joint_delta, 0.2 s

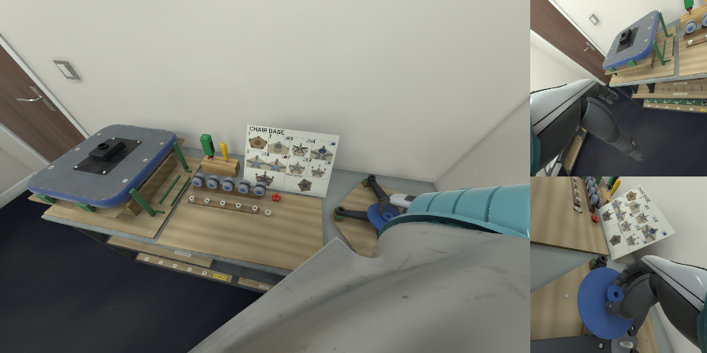R joints -53 27 58 96 88 -57 -57, 110 -592 149, 0 0 -100, 100 1 0, 31, tips 15 24 124, 22 70 125, 4 71 125. L joints -8 54 30 129 58 -88 17, 366 422 349, 0 0 -100, -100 0 0, 96, tips 15 12 123, 21 -106 124, 4 -106 125. Torso joints 445. Base. Head -34 48. Camera 95 -44 720, 55 -37 -74, -56 -83 0

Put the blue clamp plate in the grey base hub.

R543540550365520448434485t504525492i499483495m500490497 L499499499500499501499500 B500500500 E500500
